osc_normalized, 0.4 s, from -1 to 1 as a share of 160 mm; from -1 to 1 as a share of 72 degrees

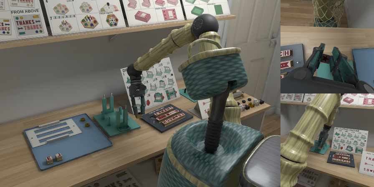R 624 -324 142, -44 30 -85, 56 83 0, 26. Camera -225 672 914, 58 -68 -45, -75 -66 3

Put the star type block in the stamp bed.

[0.027, -0.394, -0.001, -0.003, 0.003, -0.391, 1.00]
